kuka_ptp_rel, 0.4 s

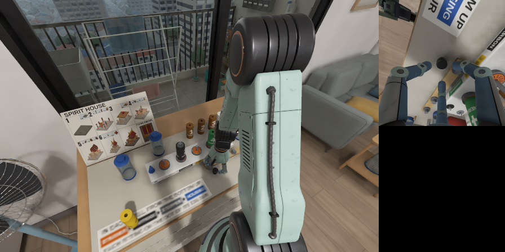R joints 33 23 137 13 15 -34, 266 -183 78, 0 0 -100, 98 -21 0, 48, tips 0 -32 146, 28 16 146, -28 16 146. Torso joints 305. Base. Camera 35 161 749, 56 -43 -71, -61 -79 0

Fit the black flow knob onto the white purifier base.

PTP_REL {A1 -0.01, A2 0.94, A3 -0.12, A4 0.74, A5 -0.79, A6 -0.75}
GRIP(48.4)
